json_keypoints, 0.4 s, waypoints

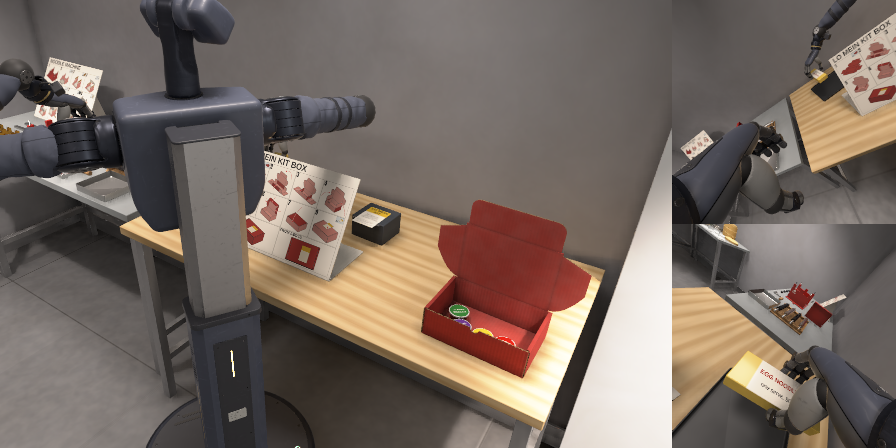R 580 -371 940, 4 19 -98, 73 66 16, 50, tips 16 14 125, 21 79 125, 4 78 125, -13 78 121, -27 77 109. L 418 223 1177, 6 -7 -100, -64 76 -10, 66, tips 15 -6 124, 21 -87 125, 4 -87 125, -12 -88 122, -28 -90 109. Base. Camera -1104 198 1696, 78 -38 -50, -43 -90 2
{"right": {"points": [575.9, -394.1, 1057.4, 554.5, -394.2, 934.3, 605.6, -348.1, 945.1], "thumb": [16.1, 13.7, 124.5], "index": [20.6, 78.5, 125.2], "middle": [3.6, 78.2, 125.0], "ring": [-12.7, 78.0, 121.3], "little": [-27.4, 77.0, 109.4]}, "left": {"points": [411.0, 231.2, 1296.3, 391.0, 255.4, 1172.7, 446.0, 189.6, 1181.0], "thumb": [14.9, -6.1, 124.1], "index": [20.8, -87.1, 125.3], "middle": [3.9, -87.3, 125.2], "ring": [-12.3, -87.8, 121.8], "little": [-27.7, -89.8, 108.6]}, "base": [0.0, 0.0, 0.000]}

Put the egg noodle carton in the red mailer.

{"right": {"points": [544.5, -404.5, 1146.2, 527.3, -400.7, 1024.4, 570.0, -366.5, 1031.9], "thumb": [16.7, 36.1, 120.4], "index": [20.3, 66.7, 123.2], "middle": [3.9, 70.9, 123.4], "ring": [-12.5, 74.9, 120.8], "little": [-27.4, 77.2, 109.4]}, "left": {"points": [410.6, 231.1, 1296.2, 390.7, 255.3, 1172.6, 445.6, 189.6, 1180.9], "thumb": [15.0, -6.8, 124.1], "index": [20.7, -86.9, 125.2], "middle": [4.0, -87.8, 125.1], "ring": [-12.3, -88.0, 121.8]}}
